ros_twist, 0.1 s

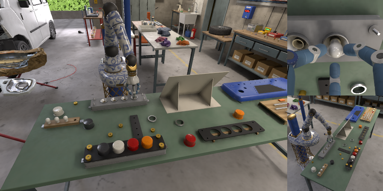R 404 125 82, 5 4 -100, 49 87 6, 30, tips 0 -23 146, 20 11 146, -20 11 146. Base. Camera 1321 2 700, -81 17 -57, 20 98 1

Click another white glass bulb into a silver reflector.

twist: {linear: {x: 0.031, y: -0.096, z: 0.147}, angular: {x: 0.00, y: 0.00, z: 0.00}}
gripper: {position: 0.036}
thumb: {thumb_x: 0.000, thumb_y: -0.036, thumb_z: 0.010}
index: {index_x: 0.032, index_y: 0.014, index_z: 0.008}
middle: {middle_x: -0.024, middle_y: 0.018, middle_z: 0.011}
cmd_vel: {linear: {x: 0.000, y: 0.000}, angular: {z: 0.00}}
